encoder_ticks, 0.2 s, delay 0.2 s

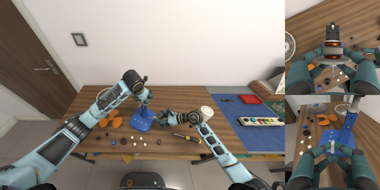R joints -2 31 -14 108 -105 62 -151, 441 -101 117, 27 78 -56, 95 -31 3, 5, tips 18 -10 131, 19 12 130, -19 7 130, -19 -4 131. L joints 49 11 -49 101 35 -101 120, 513 -7 242, 36 -19 -91, -47 -88 0, 46, tips 19 31 130, 19 -31 131, -19 -16 128, -19 17 128. Torso joints 781. Base. Head 0 47. Camera 134 -2 681, 68 0 -73, 0 -100 0
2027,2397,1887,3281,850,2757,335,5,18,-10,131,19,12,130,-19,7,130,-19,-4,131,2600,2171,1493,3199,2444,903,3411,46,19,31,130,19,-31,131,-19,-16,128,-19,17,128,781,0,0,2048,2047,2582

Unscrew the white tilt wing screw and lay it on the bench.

2175,2453,1717,3322,678,2963,403,0,18,-5,129,19,5,127,-19,-1,127,-19,4,127,2597,2174,1493,3206,2444,902,3413,31,19,7,123,17,4,117,-21,0,121,-21,1,121,781,0,0,2048,2047,2582
